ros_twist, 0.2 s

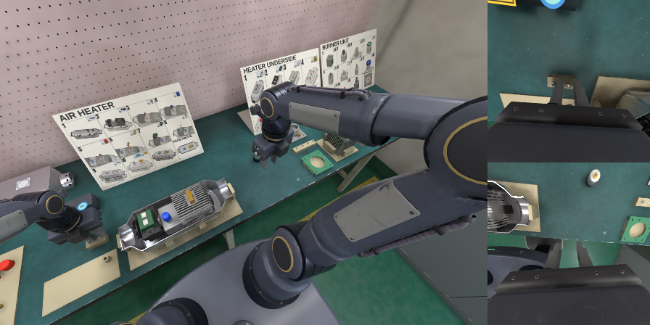R 311 -279 193, 0 0 -100, 16 -99 0, 30. L 422 288 38, 0 0 -100, 1 -100 0, 19. Base. Head -29 53. Camera 37 -36 672, 52 -29 -80, -49 -87 0

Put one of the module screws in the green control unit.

right_twist: {linear: {x: 0.000, y: 0.000, z: 0.000}, angular: {x: 0.00, y: 0.00, z: 0.00}}
right_gripper: {position: 0.030}
left_twist: {linear: {x: 0.001, y: 0.001, z: -0.011}, angular: {x: 0.00, y: 0.00, z: 0.00}}
left_gripper: {position: 0.019}
cmd_vel: {linear: {x: 0.000, y: 0.000}, angular: {z: 0.00}}
head: {pan: 0.00, tilt: 0.00}
